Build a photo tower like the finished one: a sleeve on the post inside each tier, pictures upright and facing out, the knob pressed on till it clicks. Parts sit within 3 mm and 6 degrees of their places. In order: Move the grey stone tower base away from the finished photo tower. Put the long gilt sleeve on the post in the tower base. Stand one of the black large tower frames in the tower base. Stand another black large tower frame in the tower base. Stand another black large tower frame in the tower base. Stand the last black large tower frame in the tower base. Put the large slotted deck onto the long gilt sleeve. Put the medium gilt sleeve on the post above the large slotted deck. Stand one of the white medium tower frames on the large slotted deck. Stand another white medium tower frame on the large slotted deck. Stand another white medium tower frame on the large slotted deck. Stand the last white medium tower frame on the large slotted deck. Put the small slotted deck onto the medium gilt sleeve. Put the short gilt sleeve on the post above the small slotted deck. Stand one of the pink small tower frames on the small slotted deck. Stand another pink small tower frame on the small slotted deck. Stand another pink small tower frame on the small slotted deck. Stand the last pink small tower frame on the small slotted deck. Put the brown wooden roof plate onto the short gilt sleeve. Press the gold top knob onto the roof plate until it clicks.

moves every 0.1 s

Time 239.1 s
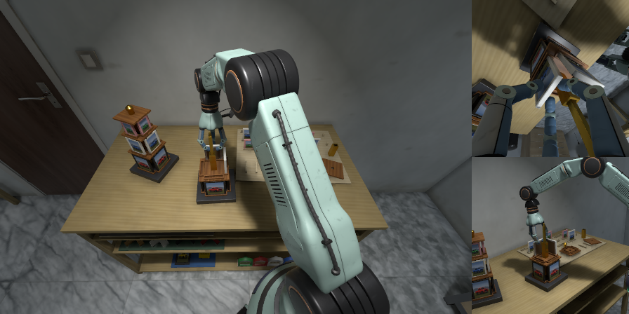C547 R478636389501597477509477403025t500480647i518510647m482510646e511542330 E466547

R501482501
R503479506500502499500
R506481513501506498500
R513490527502514497500
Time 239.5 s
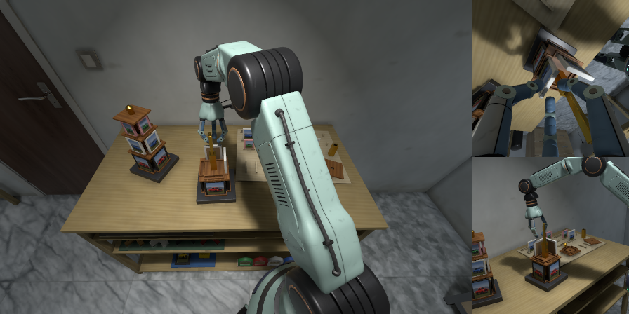C547 R480628394501598479502479402025t500480647i518510647m482510646e512541330 E466547

R520499539504523495500t500496500i502502500m497502500
R521506540505530494500
R518508535506533494500
R515508528506535495500
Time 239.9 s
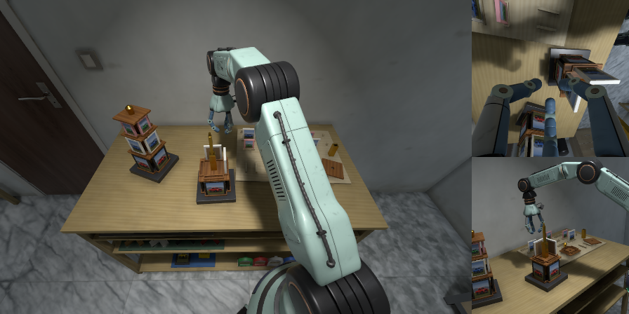C547 R489630410502599485457487411032t500476647i520512647m479512646e515549338 E466547

R513508524507536495500i501500500
R513509522507536496500
R512509519507536497500
R511509517506537497500
